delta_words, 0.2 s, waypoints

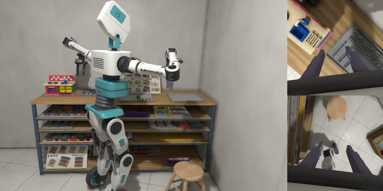R 203 325 1489, 0 100 0, 17 0 -99, 70. L -666 348 2136, -16 98 10, 60 1 80, 64. Base. Camera 565, 1 26 97, 100 -2 0

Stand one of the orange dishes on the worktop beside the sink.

R right 0 L right 47 down 9 near 8 tipnear 1 cw 9 tipright 1 B500500500
